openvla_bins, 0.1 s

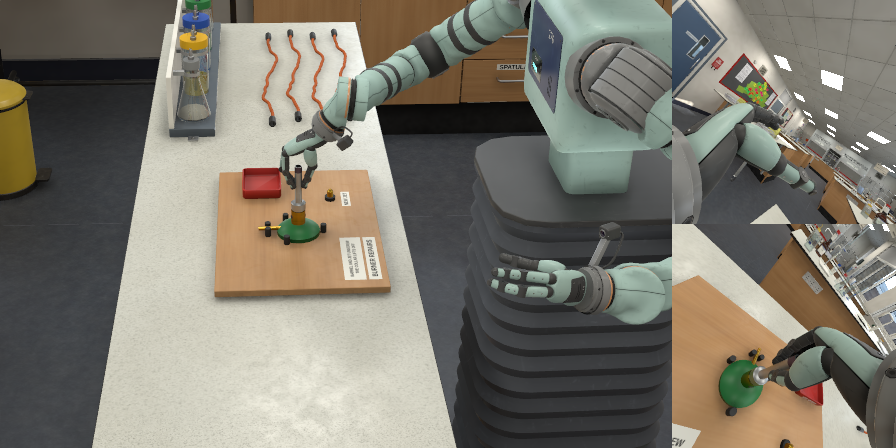R -70 -80 2141, -1 86 52, -99 -8 12, 6, tips 14 30 104, 20 49 105, 5 47 104. L 218 57 1465, -95 -26 19, 24 -20 95, 81, tips 13 10 103, 18 -89 104, 3 -89 105. Base. Camera 1145, 1 -86 -51

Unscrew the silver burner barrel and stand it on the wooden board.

128 128 128 128 91 106 0 128 128 128 128 128 128 128 128 128 128 128 128 128 128 128 255 128 128 128 128 128 128 128 128 128 128 128 128
